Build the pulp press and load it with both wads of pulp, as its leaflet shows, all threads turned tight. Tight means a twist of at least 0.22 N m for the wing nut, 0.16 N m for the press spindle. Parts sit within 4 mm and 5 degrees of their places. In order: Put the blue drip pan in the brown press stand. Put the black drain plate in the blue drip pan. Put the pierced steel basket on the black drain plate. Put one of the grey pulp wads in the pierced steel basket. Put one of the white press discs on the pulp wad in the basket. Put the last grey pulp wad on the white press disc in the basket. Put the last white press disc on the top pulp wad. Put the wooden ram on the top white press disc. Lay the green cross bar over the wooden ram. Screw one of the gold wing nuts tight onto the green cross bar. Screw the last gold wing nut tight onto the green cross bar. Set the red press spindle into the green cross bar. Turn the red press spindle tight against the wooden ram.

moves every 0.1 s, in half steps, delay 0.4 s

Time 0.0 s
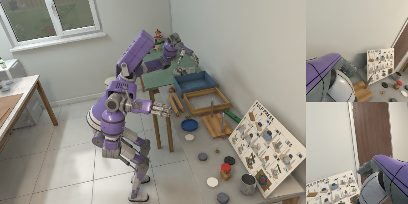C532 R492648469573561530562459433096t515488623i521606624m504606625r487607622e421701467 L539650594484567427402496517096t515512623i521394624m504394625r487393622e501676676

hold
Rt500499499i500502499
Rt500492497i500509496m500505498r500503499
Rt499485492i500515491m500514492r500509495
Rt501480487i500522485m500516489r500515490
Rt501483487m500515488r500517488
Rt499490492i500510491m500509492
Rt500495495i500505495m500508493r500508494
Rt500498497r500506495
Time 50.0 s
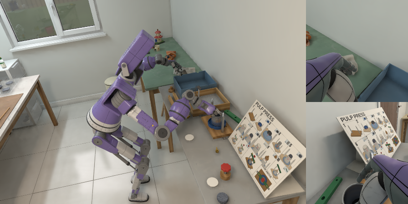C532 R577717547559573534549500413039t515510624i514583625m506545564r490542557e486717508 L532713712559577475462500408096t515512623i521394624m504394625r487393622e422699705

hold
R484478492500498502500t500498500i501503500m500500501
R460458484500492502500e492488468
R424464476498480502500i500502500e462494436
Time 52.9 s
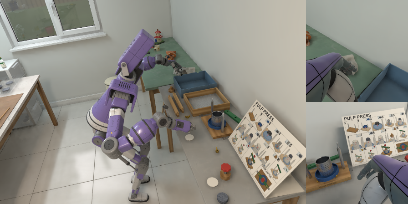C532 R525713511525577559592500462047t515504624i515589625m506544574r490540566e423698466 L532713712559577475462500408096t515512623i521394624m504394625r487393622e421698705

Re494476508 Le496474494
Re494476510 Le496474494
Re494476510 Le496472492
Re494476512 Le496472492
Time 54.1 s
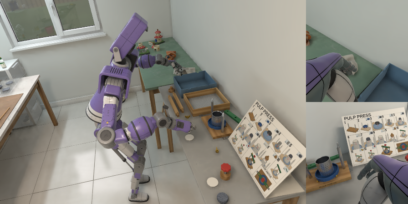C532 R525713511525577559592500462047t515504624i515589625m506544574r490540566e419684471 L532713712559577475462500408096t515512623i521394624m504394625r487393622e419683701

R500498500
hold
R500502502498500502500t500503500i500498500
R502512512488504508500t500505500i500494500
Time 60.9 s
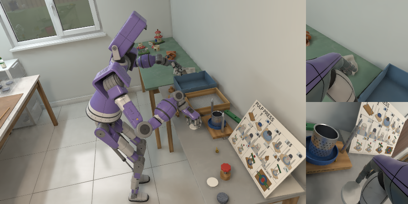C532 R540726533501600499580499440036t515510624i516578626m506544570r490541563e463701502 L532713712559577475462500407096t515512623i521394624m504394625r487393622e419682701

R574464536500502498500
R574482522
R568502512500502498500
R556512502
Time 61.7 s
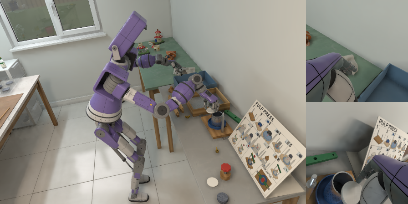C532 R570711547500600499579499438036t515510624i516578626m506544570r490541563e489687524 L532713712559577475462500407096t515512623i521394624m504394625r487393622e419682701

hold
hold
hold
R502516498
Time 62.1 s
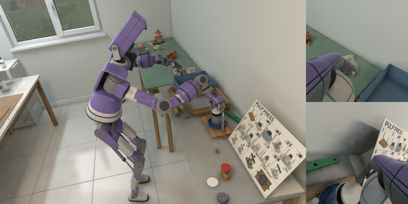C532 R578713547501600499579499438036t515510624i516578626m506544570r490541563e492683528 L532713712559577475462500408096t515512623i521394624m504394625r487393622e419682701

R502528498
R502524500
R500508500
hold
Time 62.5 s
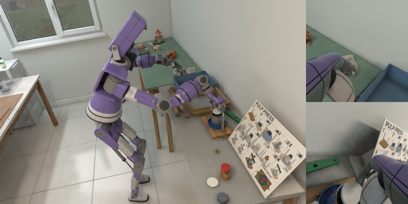C532 R578714547501600499579499438036t515510624i516578626m506544570r490541563e492683528 L532713712559577475462500408096t515512623i521394624m504394625r487393622e419682701

hold
Rt501503500
Rt500501500i500499500
Rt500499500i500501500
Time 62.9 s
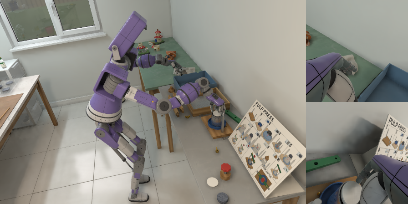C532 R578718547501600499579499438036t515510624i516578626m506544570r490541563e492684529 L532713712559577475462500408096t515512623i521394624m504394625r487393622e419682701

Rt500498500i500502500
Rt500498500i500502500
Rt500496500i500506500m500500501r500500501
Rt500491500i500512500m500500502r500499502
Ri500512500m500500503
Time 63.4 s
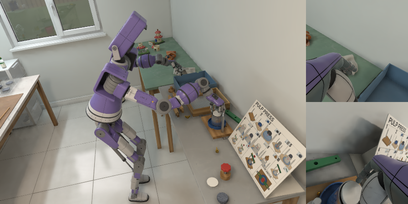C532 R578718547501600499579499438037t515509624i515578626m506544570r490541563e492684528 L532713712559577475462500408096t515512623i521394624m504394625r487393622e419682701

Rt500496500r500499502
Rm500500502
Rt500501500r500500501
hold
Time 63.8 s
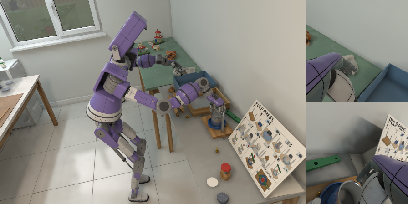C532 R578718547501600499579499438045t515505624i515585626m506544571r490541564e492684528 L532713712559577475462500408096t515512623i521394624m504394625r487393622e419682701

hold
R484476500500504498500t500502500e498500486
R462456498502510494500t501509501i500493501m500500499r500500499
R428468476504522486500t500503500i499499500m500500501r500500501
R404496446506532480500t500505500i500497500m500499500r500501500
R422516408508536478500t500513500i500488500m500500498r500501498
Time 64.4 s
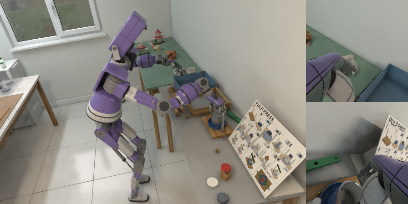C532 R578718547501600499579499438052t515501624i515592626m506544574r490540566e492684528 L532713712559577475462500408096t515512623i521394624m504394625r487393622e419682701

R452522376508536478500t500499500i500502500m500500499r499500500e428540418
R472524360506536478500t500495500i500503499m500500501r500499501e432524420
R474522360506534478500e432516428
R474522360506534478500m500500501e430512436
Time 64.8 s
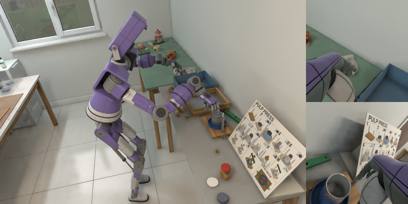C532 R566712542511599501569493428046t515506625i515590626m506544574r490540566e484692519 L532713712559577475462500408096t515512623i521394624m504394625r487393622e419682701

R474522364506534478500e434508444
R476524364506534478500
R476524360506534478500
R474522362506532478500
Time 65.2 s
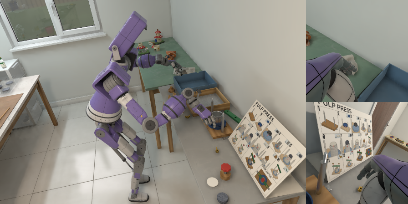C532 R558716515528596502547488413046t515505625i515589625m506543574r490540566e469698503 L532713712559577475462500408096t515512623i521394624m504394625r487393622e419682701

R474522364506534478500e454496468
R476522364506534478500e464492472
R476522364506534478500e472492480
R476522364506534478500e480494486
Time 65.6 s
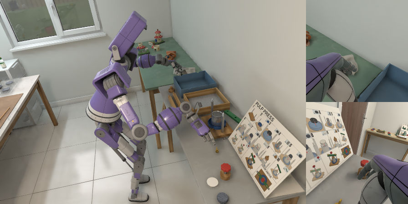C532 R553721486543590498523487403047t515504625i515589625m506543574r490540566e456700493 L532713712559577475462500408096t515512623i521394624m504394625r487393622e419682701

R476524364504534478500e492494490
R476524368504532478500e504492492
R478522374506532478500e514488494
R482518400504526484500
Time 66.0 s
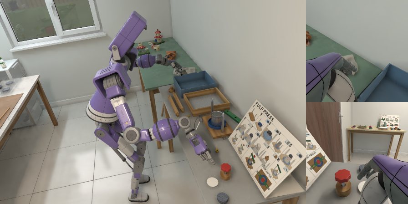C532 R549725457555583491497491400047t515504625i515589625m506543574r490540566e448698487 L532713712559577475462500408096t515512623i521394624m504394625r487393622e419682701

R488514428502520488500
R494506464
hold
hold
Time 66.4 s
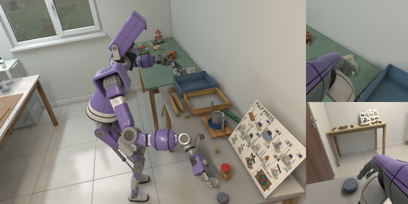C532 R544729429564574480473497404047t515504625i515589625m506543574r490540566e448696485 L532713712559577475462500408096t515512623i521394624m504394625r487393622e419682701

R502500502
R504504500
R516518494
R530534488
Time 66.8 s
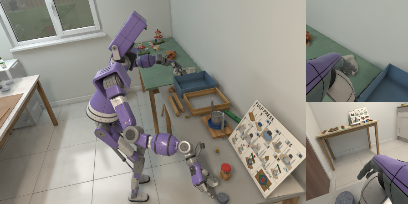C532 R542731419566571475465500406047t515504625i515589625m506543574r490540566e450695485 L532713712559577475462500408096t515512623i521394624m504394625r487393622e419682701

R538546486
R538546486
R530538488
R520524494
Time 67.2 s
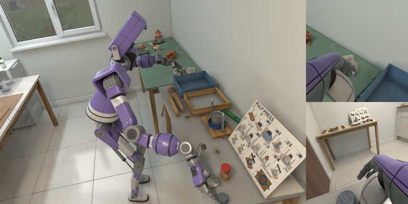C532 R544733418566571475465500406047t515504625i515589625m506543574r490540566e452695486 L532713712559577475462500408096t515512623i521394624m504394625r487393622e419682701

R510512498
hold
R500500500502500500500
hold
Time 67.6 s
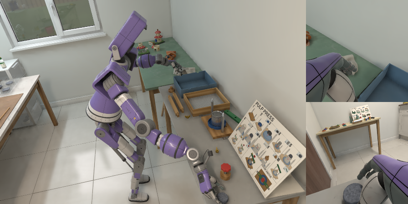C532 R551742415566571475465500406047t515504625i515589625m506543574r490540566e466690490 L532713712559577475462500407096t515512623i521394624m504394625r487393622e419682701

hold
Rt500502500i500496500
Rt500504500i500494500
Ri500494500
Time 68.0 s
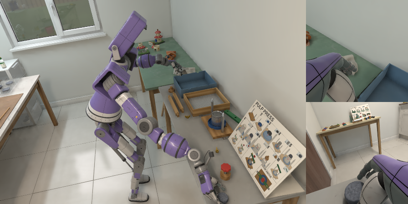C532 R552743415566571476465501406047t515504625i515589625m506543574r490540566e470687491 L532713712559577475462500408096t515512623i521394624m504394625r487393622e419682701

Rt500504500i500494500
Rt500503500i500495500
Rt500503500i500495500
Rt500503500i500495500
Rt500503500i500495500
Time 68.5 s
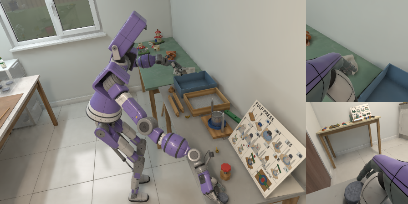C532 R552743415566571476465501406042t515507625i515584625m506543574r490540566e470687491 L532713712559577475462500408096t515512623i521394624m504394625r487393622e419682701

Rt500504500i500495500
Rt500501500i500499500
Rt501506500i501495500m500500499r500501498
Rt501510499i501490499m500500497r500500497
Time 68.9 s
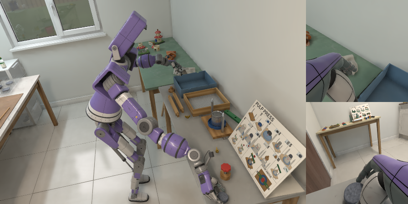C532 R552743415566571476465501406035t515511625i515578625m506543574r490540566e470687491 L532713712559577475462500408096t515512623i521394624m504394625r487393622e419682701

Rt501511499i501489498
Rt501513499i501487498m500500497r500500497
Rm500500497r500500497
Rm500500497
Rm500500497r500500497
R500496500
R498470502m500500497r500501497
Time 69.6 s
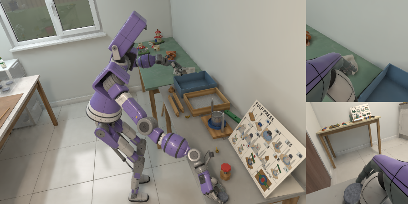C532 R552743415566571476465501406032t515512625i515575625m506543571r490540562e470687491 L532713712559577475462500408096t515512623i521394624m504394625r487393622e419682701

R496442510
R490430534500496500500m500500497r500501498
R484432560500492500500e426534480
R478434580500490500500
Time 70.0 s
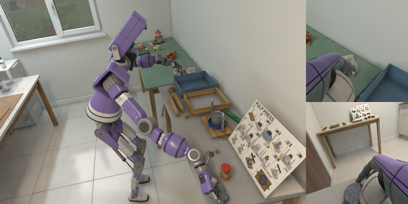C532 R552742415566571476465501406032t515512625i515575625m506544567r490540559e470687491 L532713712559577475462500408096t515512623i521394624m504394625r487393622e419682701

R476434590500490500500m500501498r500501499
R476434594500488500500
R474432598500488500500e454512494
R474432596500488500500e466506494
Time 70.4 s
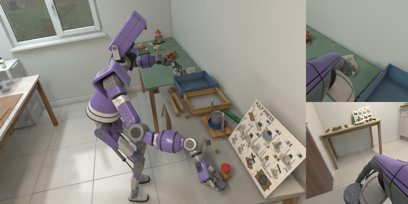C532 R550728424567571478468500405032t515512625i515575625m506544564r490541557e458694488 L532713712559577475462500408096t515512623i521394624m504394625r487393622e419682701

R476432594500488500500e478506498
R478434594502488500500e488506500
R478436600502488500500e500504504
R486444602500488500500e512504510
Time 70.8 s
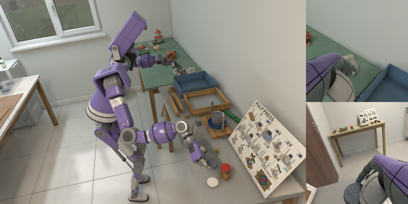C532 R544714444569571483475500403033t515512625i515575625m506545563r490542556e445698486 L532713712559577475462500408096t515512623i521394624m504394625r487393622e419682701

R496450608500488500500e528506518
R508464612500486500500e542508526
R520478614500486500500e550510534
R534492614500486500500e556510546
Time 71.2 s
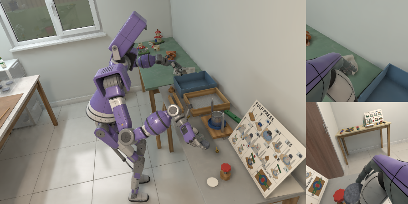C532 R539700465570571489483500401033t515512625i515575625m506545563r490542556e442699486 L532713712559577475462500408096t515512623i521394624m504394625r487393622e419682701

R544506610502486500500e556510552
R554522606502488500500e554512558
R558532600500488500500e548510558
R562534598500488500500e546506560
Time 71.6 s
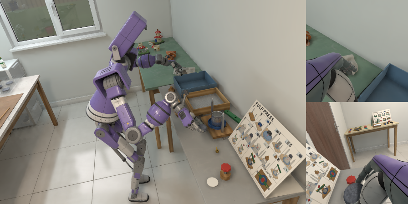C532 R542694488571570495493500400033t515512625i515575625m506545563r490542556e450701491 L532713712559577475462500407096t515512623i521394624m504394625r487393622e419682701

R562536598500488500500
R562536596500488500500
R562536596500488500500
R562536594502488500500e538492560
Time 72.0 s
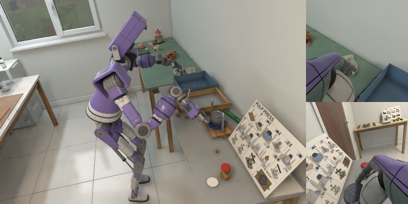C532 R553698510571571501502500400033t515512625i515575625m506545563r490542556e461703503 L532713712559577475462500407096t515512623i521394624m504394625r487393622e419682701

R560536594502488498500e538488560
R552532580500490498500e532488552
R538524560500492500500
R522514534
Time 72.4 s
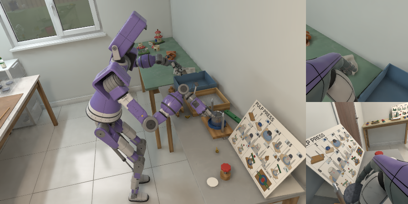C532 R566706531570571507509500400033t515512625i515575625m506545563r490542556e470704517 L532713712559577475462500407096t515512623i521394624m504394625r487393622e419682701

R510506514
hold
hold
R500512498
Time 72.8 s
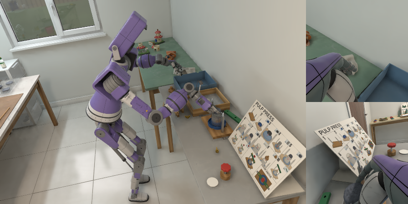C532 R576712546570571511516500401033t515512625i515575625m506545563r490542556e477701528 L532713712559577475462500407096t515512623i521394624m504394625r487393622e419682701

R500524498
R500526498
R498520500
R498512500
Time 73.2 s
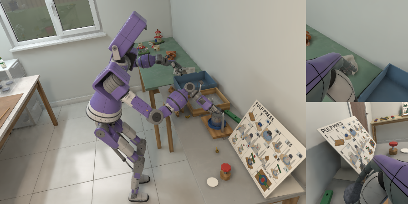C532 R577712547570571512516500401033t515512625i515575625m506545563r490542556e478701529 L532713712559577475462500408096t515512623i521394624m504394625r487393622e419682701

hold
hold
Rt500510499i501491499r500501500
Rt500503500i500497500r500501500
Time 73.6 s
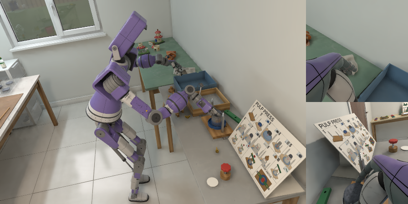C532 R577717547569571512516500401033t515512625i515575625m506545563r490542556e476702529 L532713712559577475462500408096t515512623i521394624m504394625r487393622e419682701

Rt500499500i500501500r500499500
Rt500498500i500501500r500499500
Rt500498500i500502500
Rt500498500i500502500
Rt500495500i500507500m500499503r500499502
Rt500495500i500509500m500499506r500499505
Rt500497500r500500506
Rm500500506r500499506
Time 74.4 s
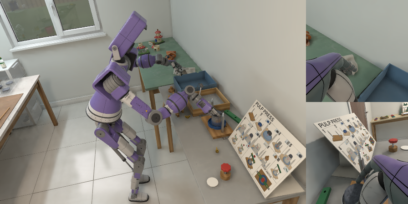C532 R577717547570571512516500401036t515510625i515577626m506545563r490542556e476702529 L532713712559577475462500408096t515512623i521394624m504394625r487393622e419682701

Rt500501500m500500506r500499505
Rm500500505
Rr500500502
hold
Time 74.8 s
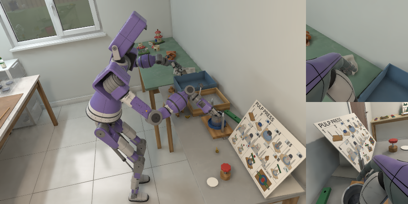C532 R577717547570571512516500401044t515506625i515586626m506543568r490541560e476702529 L532713712559577475462500408096t515512623i521394624m504394625r487393622e419682701

hold
R488476488i500499500
R476454470t500506500i500494500m500500499r500500499
R470456432498498504500t500501500i500499500m500500501r500500501e484500440
R468472398498496508500t500506500i500493500m500500499r500500499e476498418
